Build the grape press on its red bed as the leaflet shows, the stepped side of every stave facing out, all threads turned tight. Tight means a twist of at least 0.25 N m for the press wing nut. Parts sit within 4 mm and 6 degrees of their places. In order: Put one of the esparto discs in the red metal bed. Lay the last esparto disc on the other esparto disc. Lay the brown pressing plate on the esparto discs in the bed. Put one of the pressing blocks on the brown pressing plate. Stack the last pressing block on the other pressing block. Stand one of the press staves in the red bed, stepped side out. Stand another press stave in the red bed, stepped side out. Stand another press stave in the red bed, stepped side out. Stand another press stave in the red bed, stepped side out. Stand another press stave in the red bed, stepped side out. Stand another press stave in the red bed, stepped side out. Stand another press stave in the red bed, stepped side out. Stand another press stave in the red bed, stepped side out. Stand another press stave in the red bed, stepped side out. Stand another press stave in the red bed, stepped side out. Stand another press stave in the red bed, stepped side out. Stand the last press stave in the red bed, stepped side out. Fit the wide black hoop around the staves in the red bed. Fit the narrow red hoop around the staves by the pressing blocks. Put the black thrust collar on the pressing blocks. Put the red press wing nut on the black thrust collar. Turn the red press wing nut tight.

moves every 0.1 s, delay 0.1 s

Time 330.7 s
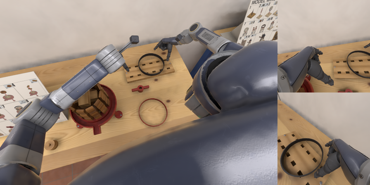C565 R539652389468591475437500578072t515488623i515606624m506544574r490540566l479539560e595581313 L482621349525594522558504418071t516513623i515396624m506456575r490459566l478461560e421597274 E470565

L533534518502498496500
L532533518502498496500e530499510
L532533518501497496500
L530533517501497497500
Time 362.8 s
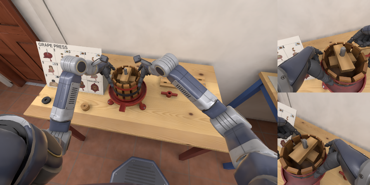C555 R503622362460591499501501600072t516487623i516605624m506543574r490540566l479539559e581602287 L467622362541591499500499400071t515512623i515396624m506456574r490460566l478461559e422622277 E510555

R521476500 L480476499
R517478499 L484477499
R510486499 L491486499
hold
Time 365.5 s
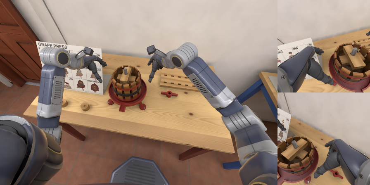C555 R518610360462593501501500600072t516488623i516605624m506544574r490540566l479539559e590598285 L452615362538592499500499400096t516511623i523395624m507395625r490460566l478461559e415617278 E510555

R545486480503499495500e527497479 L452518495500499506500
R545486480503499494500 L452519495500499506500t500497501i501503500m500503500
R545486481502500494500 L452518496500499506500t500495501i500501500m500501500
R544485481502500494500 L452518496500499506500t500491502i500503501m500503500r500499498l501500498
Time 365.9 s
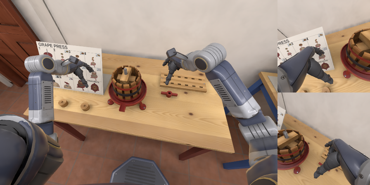C555 R537605352470595505501495600072t516488623i516605624m506544574r490540566l479539559e601598276 L431623360531595499502499400094t515508624i523399625m507398625r490460566l478461559e413619271 E510555

R544485480502500494500e521495476 L452518495500499505500t500501500i500501500m499500500r500500501l501500500e493497490
R545486480502500494500e520494475 L453518495500499505500t500498500i500503500m500503500r500499500e492496491
R545486480502500494500e518496474 L453518495500499506500t500502499i500501500m500503500r500500501e492496493
R544486481503500494500e516496474 L453519496500499506500t500499499i500503500m500505500l500500501e492496495
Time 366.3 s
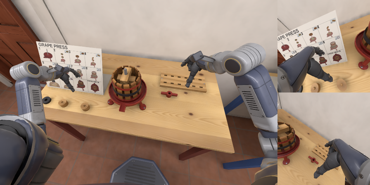C555 R557599343479597508501492600072t516488623i516605624m506544574r490540566l479539559e610597265 L410632359524597499503499400088t515504625i523402626m506400625r490460566l479461559e411619267 E510555

R544486481503499494500 L453519496500499506500t500499499
R544486481502499494500 L452518495500498506500t500499500i500500499m500501500
R544485481502500494500 L452518495500498506500t500493501i500502500m500504500r500500499l500500499
R544486480502500494500 L452518495501499506500t500495500i500504500m500504500r500500501l500499500
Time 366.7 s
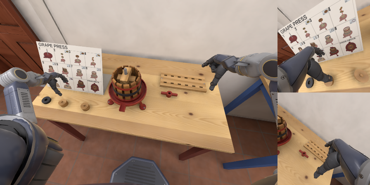C555 R577593335488598513499487599072t516488623i516605624m506544574r490540566l479539559e616596252 L388640358516599499505499400082t515502624i523405626m506405625r490460566l479461560e407616265 E510555

R544486480503500494500e508495474 L453518496501499506500t500497500l500499500
R542487482503500494500e507494475 L453518496500499506500t500499499i500504500m500503500r500500501l500500501
R535489485502500495500 L453519495500499506500i500501500m500502500l500501500
R526492488501500497500 L455519496500499506500t500494500i500502500m500504499r500500498l500500498
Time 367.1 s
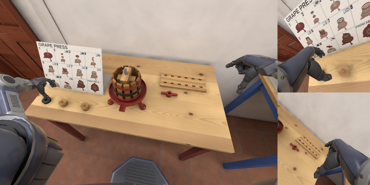C555 R596587327497599517498483599072t516488623i516605624m506544574r490540566l479539559e619595241 L366649357507600500506499400073t515497625i523409626m506409625r490460567l479460560e402612267 E510555

R514496493 L464520497500499505500t500499500i501500500m500501500r500500499l501500500
L476519498t500494500i500503500m500503500r500500499l501500500
L488511499501500502500t500501500i500501500m500500501r500500501l500500501
L497503499i500501500
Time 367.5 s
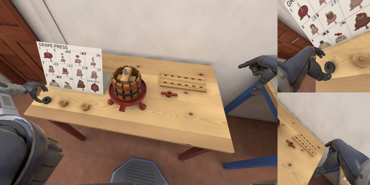C555 R603585324499598518497482598072t516488623i516605624m506544574r490540566l479539559e620594237 L350658356502600499507499400067t515493624i524411626m506412625r490460565l479461559e399607271 E510555

Lm500499500
R501499498
hold
hold
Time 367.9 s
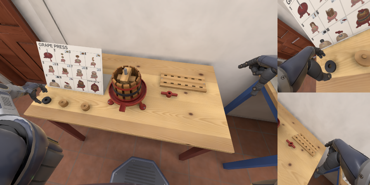C555 R603584324500598517497483598072t516488623i516605624m506544574r490540566l479539559e620594237 L349659355500600500507500400068t515494625i524412626m506412626r490460566l478461560e399607271 E510555

hold
L501509499
L501519498t500496500i500503500m500504500
L501522498i500504500m500505500
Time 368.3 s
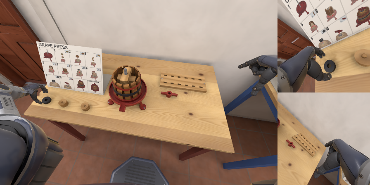C555 R603584324500598517497483598072t516488623i516605624m506544574r490540566l479539559e620594238 L349662355500600500507500400068t515494625i524412626m506412625r490460566l478461560e399608272 E510555

L501519499t500496500i500504500
L501511499t500496500r500500499
L501503499t500499500r499500500
Lt500495500i500503500m500503500r500500499l500500499
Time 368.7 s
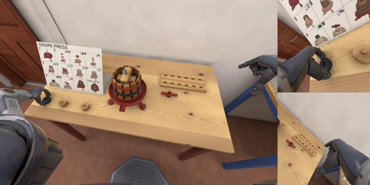C555 R603584324500598517497483598072t516488623i516605624m506544574r490540566l479539559e620594237 L349669355500600500507500400058t515489625i524416626m506417625r490460566l478461560e400608273 E510555

Lt500497500i500504500m500504500r500500501l501500500
Lt500496500i500505500m500505500
Lt500496500i500505500m500505500
Li500505500m500505500
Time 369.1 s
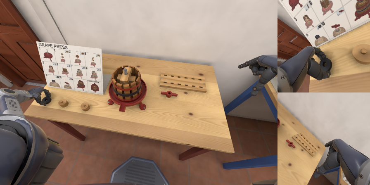C555 R603584324499598517497483598072t516488623i516605624m506544574r490540566l479539559e620594237 L350669355500600500507500400050t515486625i524421626m506421625r490460566l479461560e400608273 E510555

Lt500501500i500505500m500505500
L500500499t499500500i500501500m500501500
Lt500492499i500503499m500503499r500500498l500500499e497499498
Lt501482497i499506499m500506498r500500497l500500497
Lt502477496i499509499m500509498r500500497
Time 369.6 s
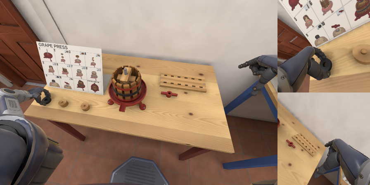C555 R603584324499598517497483598072t516488623i516605624m506544574r490540566l479539559e620594237 L349669355500600500507500400047t515486625i524424625m506424625r490460566l479461559e400608273 E510555

Lt501479496r500500497l501500497
Lt501479496i499511498m500511497r500500497
Lr500500497l501500498
Lr500500497l500500498
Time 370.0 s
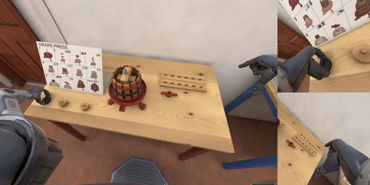C555 R603584324499598517497483598072t516488623i516605624m506544574r490540566l479539559e620594238 L349669355500600500507500400044t515483624i524425625m506424625r490460562l479461556e400608272 E510555

hold
Lr500499497l500500498
L503492499
L508478499500501500500
L519467500500504500500r499499498l500499499
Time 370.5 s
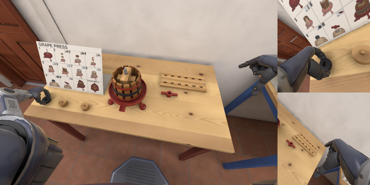C555 R603584324500598517497483598072t516488623i516605624m506544574r490540566l479539559e620594237 L351666355501600500507500400044t515484624i524425625m506424625r491459558l479461553e400608272 E510555

L532463501500507500500
L541464502500509500500
R501500499 L543464502500510500500t502479496r500498499l500499499
L543465502500510500500e502503495
